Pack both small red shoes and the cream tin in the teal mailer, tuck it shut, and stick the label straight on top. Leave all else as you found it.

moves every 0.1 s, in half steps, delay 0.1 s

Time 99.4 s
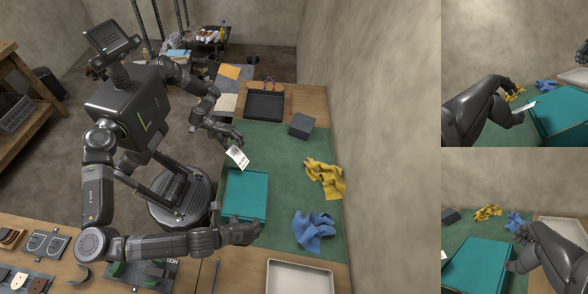C555 R511694310517577562596500473050t515515625i521580625m504579625r488580621l472582609e401662285 L505696390545573449420559514047t516483623i524421625m506421625r490460566l479461559e474706491

hold
hold
Lt500501500
Lt500501500
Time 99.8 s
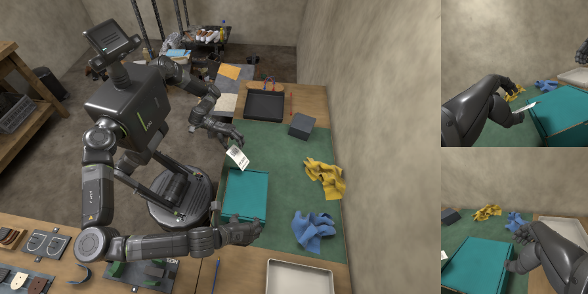C555 R511694310517577562596500473050t515515625i521580625m504579625r488580621l472582609e401662285 L505696390545573449421559514047t515483624i524421625m506421625r490460566l479461559e475706491

R501500504
Lt500501500
hold
Lt500502500
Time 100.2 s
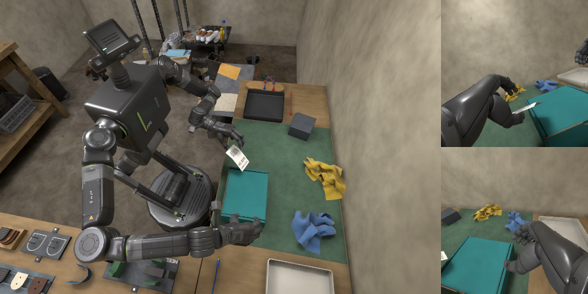C555 R511695310517577562596500473050t515515625i521580625m504579625r488580621l472582609e401663285 L505696390545573449421559514048t515484624i524421625m506421625r490460566l479461559e475706491

hold
hold
Lt500501501
hold
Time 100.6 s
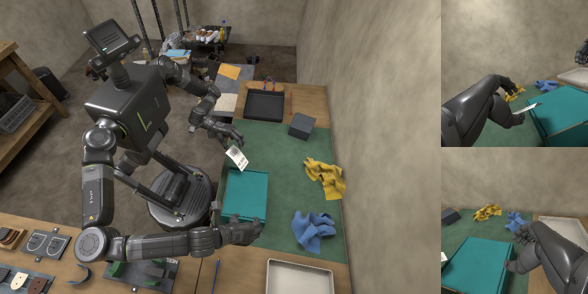C555 R511695310517577562596500473050t515515625i521580625m504579625r488580621l472582609e401663285 L505696390545573449421559514050t515486624i524421625m506421625r490460566l479461559e475706491

R502498506498502501500t500505500i500495500m500495500r500495500l500495500 L501494494i500505500m500505500
R504502509496506505500 L501488479t500499500i500511500m500511500
R511506517494512512500t500505500i500495500m500495500r500495500l500495500 L503484460503498500500i500512500m500512500
R514512522493518518500t500505500i500495500m500495500r500495500l500495500 L506486445504494499500t500497499i500499500m500499500
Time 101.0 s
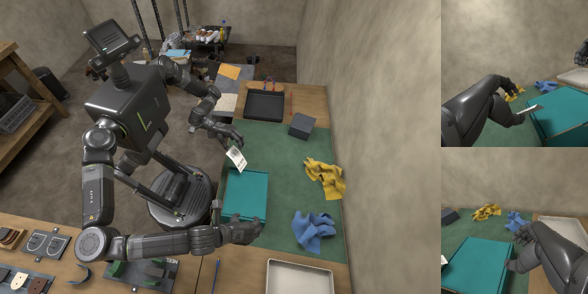C555 R512695311517578560595502470041t515519625i521575625m504575625r488575621l472577609e403662285 L505695387545573449420559514043t515486625i524428625m506428625r490460566l479461559e476707485

R519514528491522522500t500505500i500495500m500495500r500495500l500495500 L508492438507490500500t500493499i499496500m500496499r500499499l500500499
R520516530491524524500t500505500i500495500m500495500r500496500l500495500 L510500434512486499500t501489499i499498500m500498499r500500497l500500497
R520516533489524526500t500505500i500495500m500495500r500496500l500495500 L510508434515484496500t501490499m500502499l501500497
R520516533488526524500t500505500i500495500m500495500r500496500l500495500 L510510434515482496500t501490498i500506499m500506499r500500497
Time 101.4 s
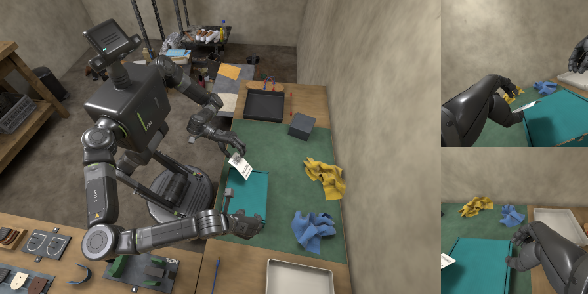C555 R516699316513584553588515455030t515524625i521569625m504569625r488570621l472571609e411660287 L507695374549576458420558512035t515477624i523428625m506428624r490460564l479461558e478708465

R520516533488526524500t500506500i500495500m500495500r500496500l500495500 L509510436516480498500t500492498i500506499m500506499r500500497l501499497
R521516531488526524500t500506500i500495500m500495500r500496500l500495500 L510508434516480498500i500506499m500505499r500500497
R520516530488524524500t500505500i500495500m500495500r500496500l500495500 L509510433518482497500t500496500i500504500m500504500r500500497l500500498e501466406
R519514528490522523500t500506500i500495500m500495500r500496500l500495500 L509510436515482496500i500503500m500503500r500500497l500500498e513448415
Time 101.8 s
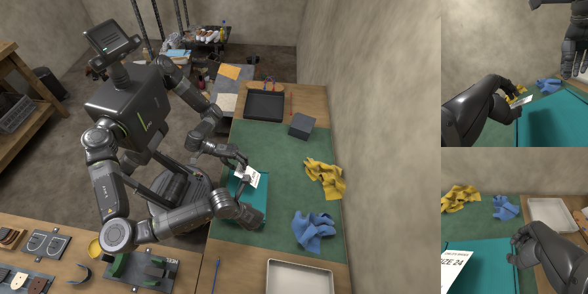C555 R520703322507589544575525439016t515531625i521563625m504562626r488565621l472565609e424658292 L510697360555579474420559508019t516468622i523435624m506434623r490460560l479460554e477704444

R514512525492520519500t500506500i500495500m500495500r500496500l500495500 L507508447512484496500t500497500i500503500m500503500l500500498e514446426
R510508520494514515500t500502499i500499500m500499500r500495500l500496500 L507504460509488498500t500497500i500503500m500504500r500499498l500499498e508458444
R505504514494508509500t500506498i500497499m500498499r500495500 L503502478507492500500t500496500i500503500e502474463
R502498509498504504500t499501500i500498500m500498500r500499500 L501498492t499507502i501497501m500497502r499500508l500501507
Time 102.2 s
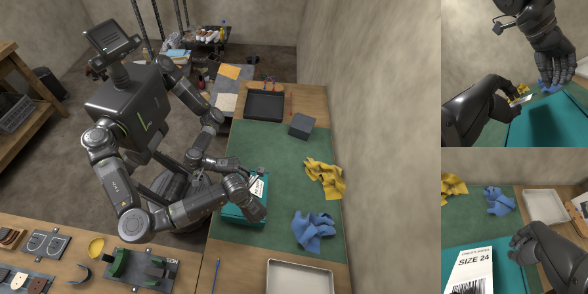C555 R523706325500592539563530429007t516537624i521558625m504558625r488559621l473559609e432657297 L512699350559580487420560505011t516465622i523438624m506438624r491460558l479460552e479695432

Rt500504499i500498499m500498499r500498500 Lt499509503
Rt501507498i500496499m500498499 Lt499510502l500501506
Rt500499500i500499500m500499500 Lt499506501r500500502
Rm500500501
